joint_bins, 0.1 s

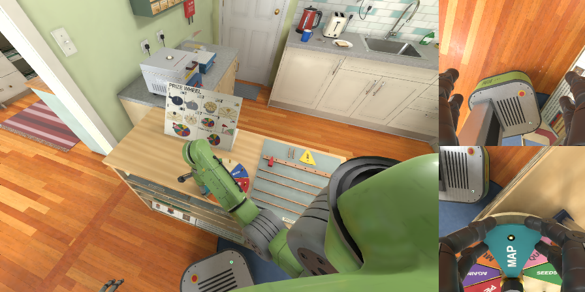R joints -21 -25 67 67 125 140 140, 427 -49 924, 0 -3 -100, 99 12 0, 33, tips 19 -26 145, 18 23 144, -18 38 146, -18 -40 147. L joints 69 -14 -9 104 151 96 -116, 163 428 688, 0 0 -100, 95 -30 0, 126, tips 18 74 147, 18 -74 147, -18 -74 147, -18 74 147. Torso joints 773. Base. Head -20 52. Camera 102 10 1616, 58 -23 -79, -34 -94 2

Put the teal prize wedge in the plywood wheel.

128 129 125 129 130 125 130 36 128 128 128 128 128 128 128 128 128 128 128 128 128 128 128 128 128 128 128 255 128 128 128 128 128 128 128 128 128 128 128 128 128 128 128 128 128 128
